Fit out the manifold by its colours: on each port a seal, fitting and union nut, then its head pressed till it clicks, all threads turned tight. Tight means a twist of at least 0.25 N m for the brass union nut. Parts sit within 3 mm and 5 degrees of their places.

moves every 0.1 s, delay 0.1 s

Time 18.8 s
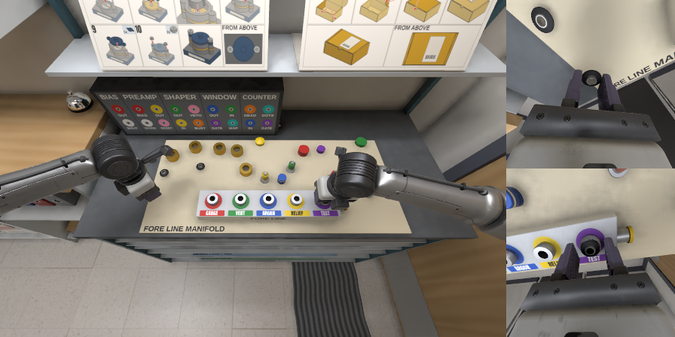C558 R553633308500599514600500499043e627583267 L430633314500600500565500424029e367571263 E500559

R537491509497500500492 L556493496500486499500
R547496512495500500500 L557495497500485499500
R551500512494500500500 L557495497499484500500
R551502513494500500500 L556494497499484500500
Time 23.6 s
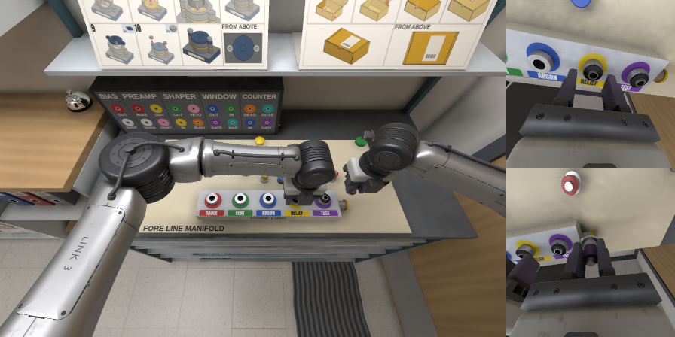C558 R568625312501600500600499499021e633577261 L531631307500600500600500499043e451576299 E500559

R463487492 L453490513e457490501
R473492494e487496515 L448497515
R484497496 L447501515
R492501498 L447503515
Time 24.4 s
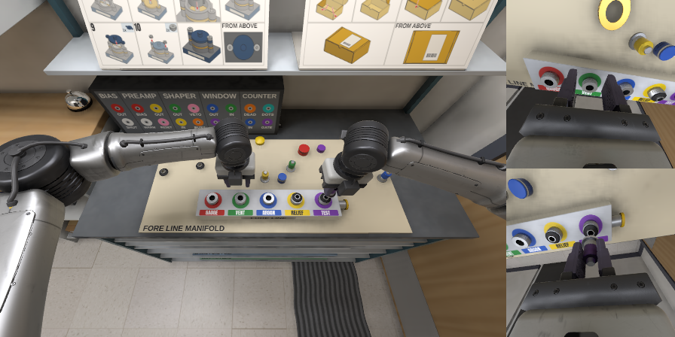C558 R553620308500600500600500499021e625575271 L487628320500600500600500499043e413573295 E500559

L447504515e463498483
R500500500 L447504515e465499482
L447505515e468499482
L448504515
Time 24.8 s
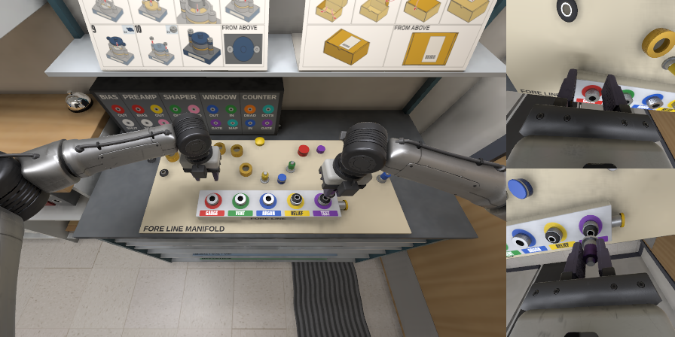C558 R553621308500600500600500499021e625575270 L464631327500600500600500499043e396573287 E500559

L448503516
L447505516
L447508515
L450511514e482503484
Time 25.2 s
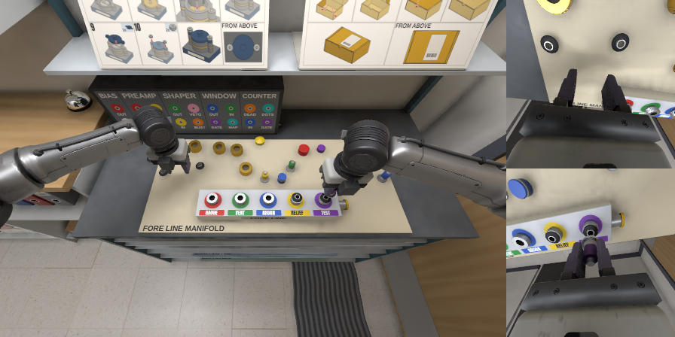C558 R553620308500600500600500499021e625575270 L441632334500600500600500499043e383573279 E500559

L460514511e488502489
L472516508
L485513505
L494508502
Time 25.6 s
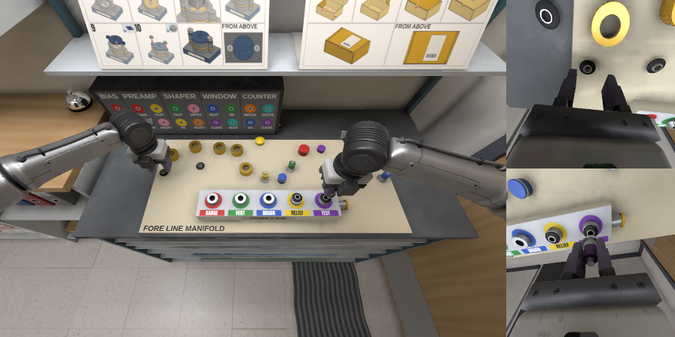C558 R553620308500600500600500499021e625576270 L426639338500600500600500499043e378575274 E500559

hold
L500502500
hold
hold
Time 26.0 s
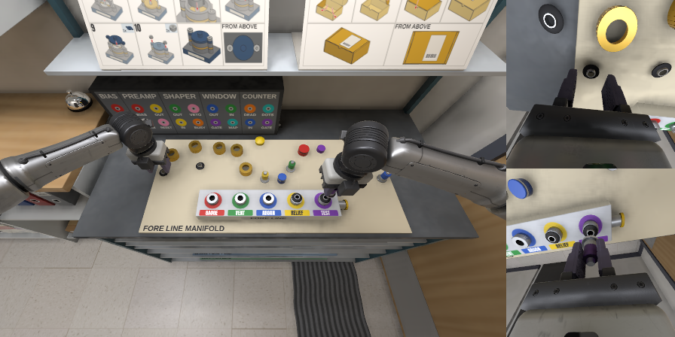C558 R553620308500600500600500499021e625575270 L425640338500600500600500500043e377576274 E500559

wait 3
R500505500 L501506500
R500511500 L501513500
R500515500 L501515499
R500515500 L500513500500500500460
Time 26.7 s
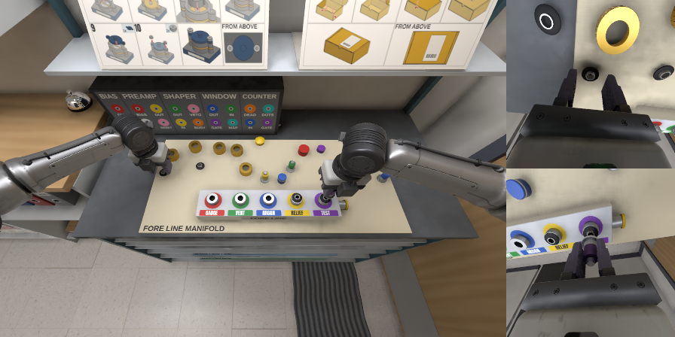C558 R553623308500600500600500499021e625577270 L425643338500600500600500500043e378578274 E500559

R500512500 L500509500500500500460
R500509500 L500504500500500500460
R500507500 L500501500
R500505500 L500500500500500500460
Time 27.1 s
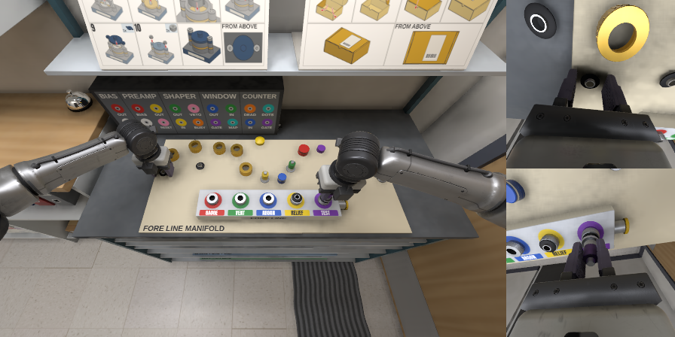C558 R553628308500600500600500499021e625579270 L425647338500600500600500500042e378579274 E500559

L500500500500500500467
R500501500
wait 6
L499500500
hold
hold
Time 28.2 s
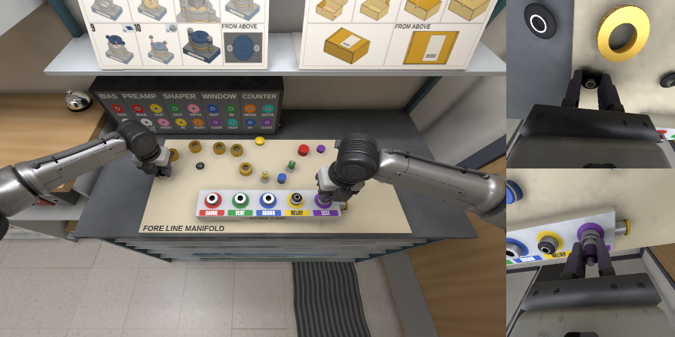C558 R553629308500600500600500499021e625580270 L425647338500600500600500499029e378580274 E500559

hold
R500501500500500500514 L500493500
R500500500 L502484499
L510473496
L521467491e501483503
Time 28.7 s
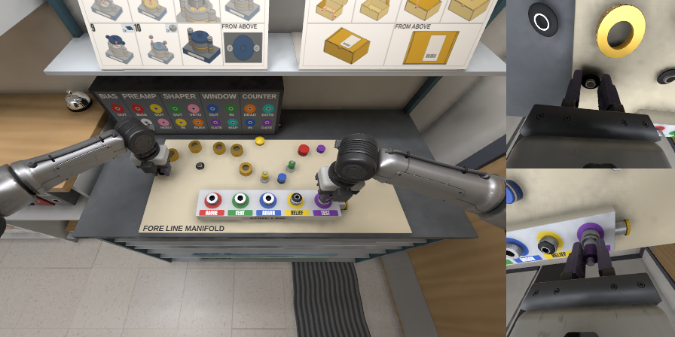C558 R553629308500600500600500499021e625580270 L425644338500600500600500500029e378578274 E500559

R500499500 L533471486
R500497500 L543477481
R501492500 L549484479
R500487501 L550488479
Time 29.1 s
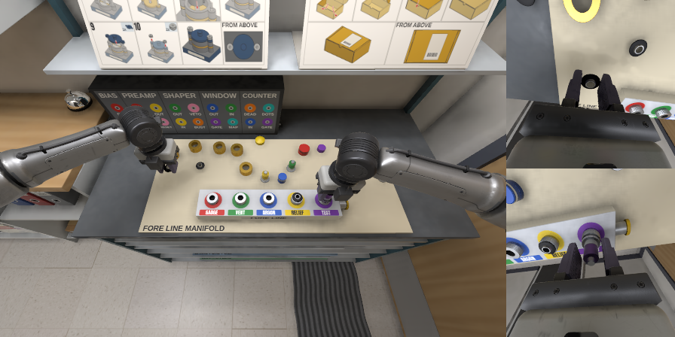C558 R553628308500600500600500499035e625579270 L438631332500600500600500500029e380572276 E500559

R497477506 L550491479e520495516
R492471514 L550491479e525495518
R484480526 L550492479e526495518
R478496537 L550493479
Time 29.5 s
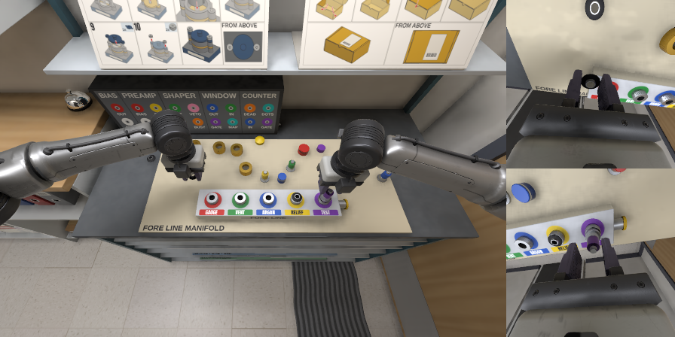C558 R552620311500600500600500499035e623576272 L460627323500600500600500500029e389571283 E500559

R475511540 L549494479
R475518539e466506523 L548493479
R477524538501500500500e467507520 L542497482
R479524536 L533500486
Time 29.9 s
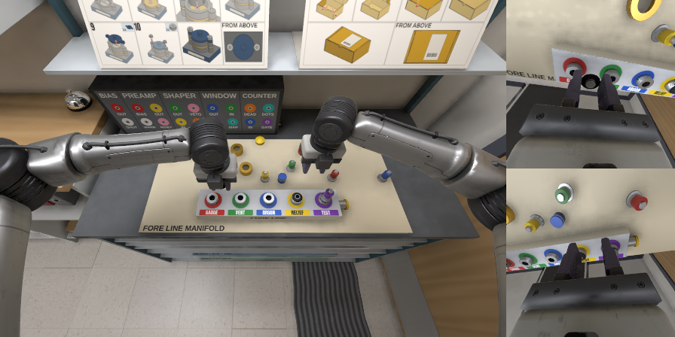C558 R542622327500600499600500499035e610577283 L481624313500600500600500500029e403569291 E500559

R483522529 L519503492
R487519521 L509504496
R493514512
R497509505
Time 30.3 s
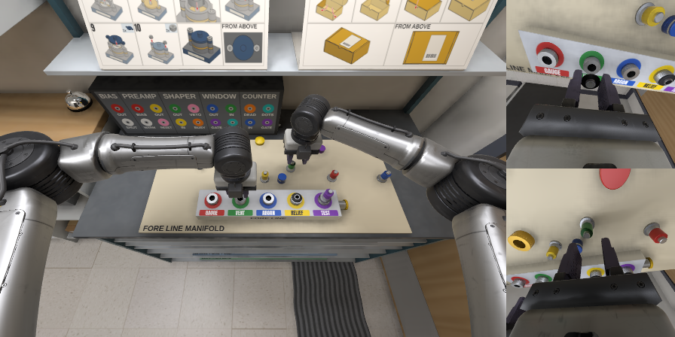C558 R534631340500600500600500499035e598581289 L491625309500600500600500500029e411570294 E500559

hold
hold
L500500500
hold
hold
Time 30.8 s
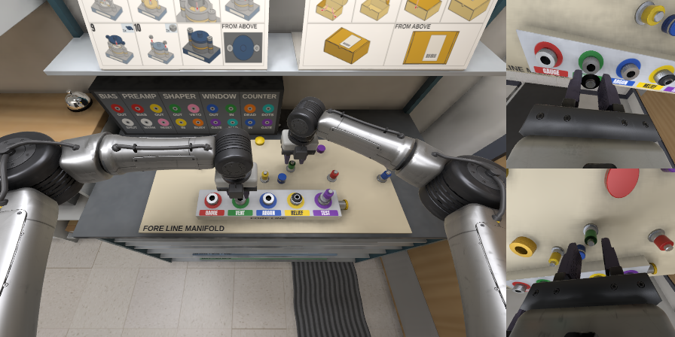C558 R533633342500600500600500499035e596582290 L491625309500600500600500500029e411571294 E500559

R500505501 L500506499
R500511501 L500512499
R500518500 L500516499
R500521499 L501516500
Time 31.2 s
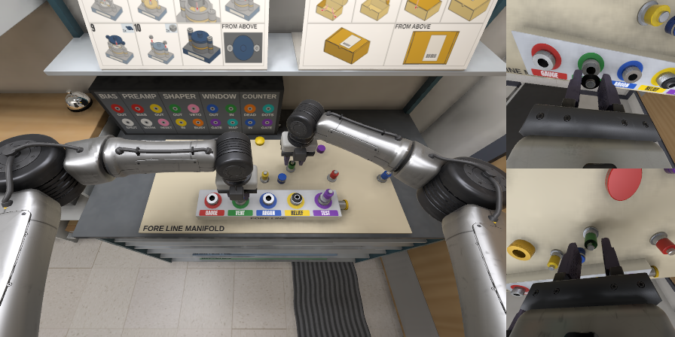C558 R534636342500600500600500499035e596583289 L491628309500600500600500500029e411572294 E500559

R500518499 L501513500
R500511500500500500465 L500509500
R500506501 L500507500
R500504500 L500506500
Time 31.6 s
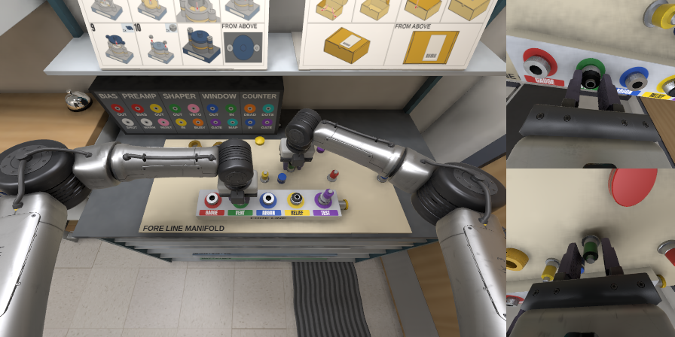C558 R534643342500600500600500499035e595587289 L492633309500600500600500499029e412575294 E500559

L500503500
hold
hold
hold
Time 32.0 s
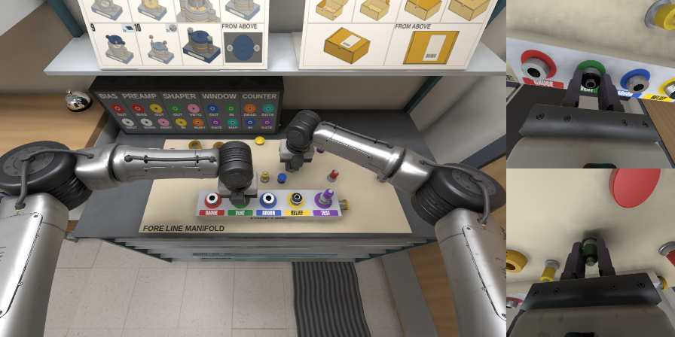C558 R534644342500600500600500499022e595588289 L492634309500600500600500499029e412576294 E500559

hold
hold
L500500500500500500514
hold
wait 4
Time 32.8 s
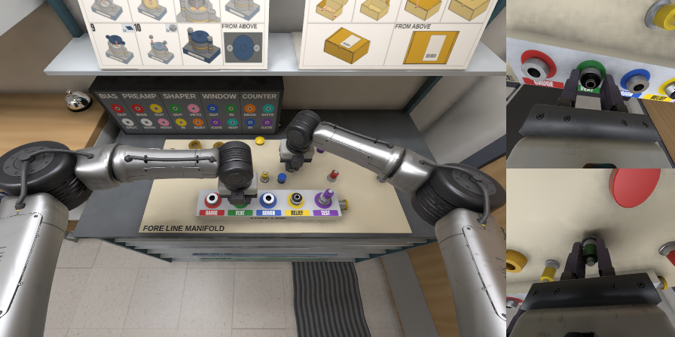C558 R534644342500600500600500499021e595588289 L492634309500600500600500500036e412576294 E500559

hold
hold
R500497500 L500499500
R500491500 L500498500
R496483497 L499494501500501500500
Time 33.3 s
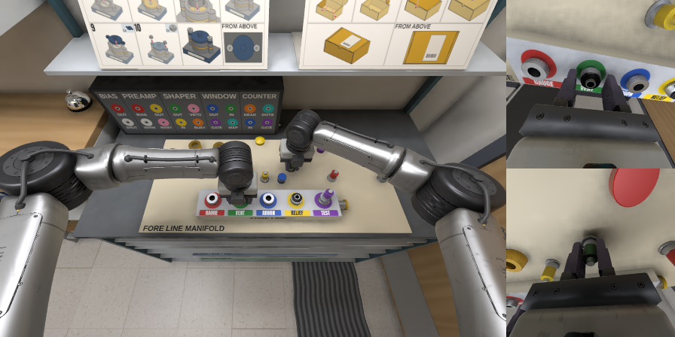C558 R534643342500600500600500499021e595587289 L492634309500600500600500499043e412576294 E500559

R488475491 L499489501
R478471484e496485504 L490485505500503500500
R469474477e491485506 L475485513500507500500
R464479472 L461489520500511500500
